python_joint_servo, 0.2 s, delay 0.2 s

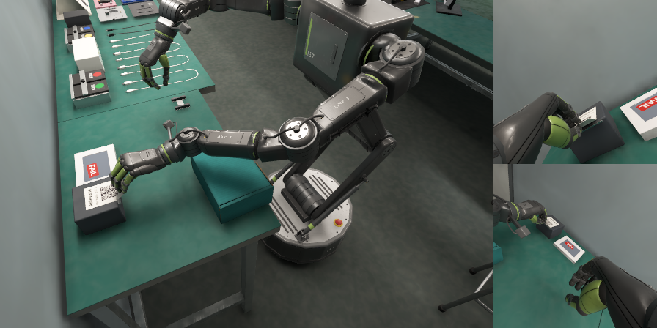R joints 81 59 -73 101 -107 64 -145, 547 -249 187, -2 13 -99, 98 18 0, 14, tips 15 33 125, 21 61 125, 4 61 125, -12 62 122, -27 64 109. L joints 69 6 -86 50 -14 -43 98, 763 27 98, 66 -3 -75, -75 -3 -66, 0, tips 15 -41 123, 21 -52 125, 4 -54 124, -13 -54 121, -28 -53 110. Torso joints 398. Base. Camera 702 618 727, -33 -58 -75, -88 47 1
right.servo_j([1.405, 1.031, -1.274, 1.769, -1.870, 1.123, -2.523])
right.gripper.move(0.014)
right.move_thumb(0.015, 0.033, 0.125)
right.move_index(0.021, 0.061, 0.125)
right.move_middle(0.004, 0.061, 0.125)
right.move_ring(-0.012, 0.062, 0.122)
right.move_little(-0.027, 0.064, 0.109)
left.servo_j([1.202, 0.106, -1.499, 0.868, -0.241, -0.759, 1.718])
left.gripper.move(0.000)
left.move_thumb(0.015, -0.041, 0.123)
left.move_index(0.021, -0.052, 0.125)
left.move_middle(0.004, -0.054, 0.124)
left.move_ring(-0.013, -0.054, 0.121)
left.move_little(-0.028, -0.053, 0.110)
torso.move(0.398)
base.move(0.000, 0.000, 0.000)

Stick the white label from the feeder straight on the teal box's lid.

right.servo_j([1.404, 1.030, -1.275, 1.775, -1.874, 1.124, -2.514])
right.move_thumb(0.015, 0.032, 0.124)
right.move_index(0.021, 0.062, 0.125)
left.servo_j([1.248, 0.194, -1.491, 1.084, -0.143, -0.880, 1.629])
left.move_thumb(0.016, -0.048, 0.120)
left.move_index(0.020, -0.046, 0.122)
left.move_middle(0.004, -0.053, 0.123)
left.move_ring(-0.011, -0.053, 0.121)
left.move_little(-0.028, -0.052, 0.110)
torso.move(0.399)
